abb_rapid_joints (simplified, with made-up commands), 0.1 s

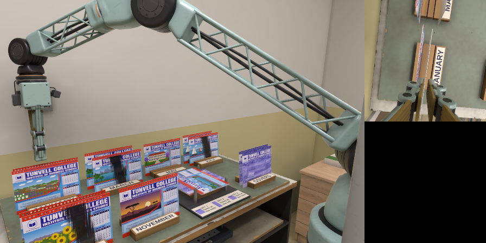R joints -34 53 57 3 75 123, 828 564 202, -10 0 -100, -100 0 10, 8. Torso joints 157. Camera -147 731 498, 76 -62 -20, -63 -78 2
MoveAbsJ [-34.2,53.2,56.9,3.2,74.6,123.0], v10, fine, tool0;
g_MoveTo 8.1;
Set_torso [156.8];

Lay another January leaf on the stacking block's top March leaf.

MoveAbsJ [-33.9,53.0,58.4,3.2,73.3,122.7], v60, fine, tool0;
g_MoveTo 9.0;
